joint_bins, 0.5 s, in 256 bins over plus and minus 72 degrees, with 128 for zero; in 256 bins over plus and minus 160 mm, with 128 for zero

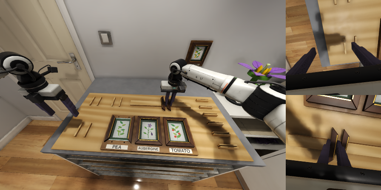R joints 81 21 -84 65 -99 89 44, 575 -144 36, 0 -1 -100, 1 100 -1, 19. L joints 121 73 -123 104 -82 85 28, 419 409 113, 0 0 -100, -1 -100 0, 116. Torso joints 387. Base. Head 3 43. Camera 153 4 501, 73 3 -68, 4 -100 0

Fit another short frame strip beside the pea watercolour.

133 124 129 133 131 134 117 15 128 128 128 128 128 128 128 230 128 128 128 128 128 128
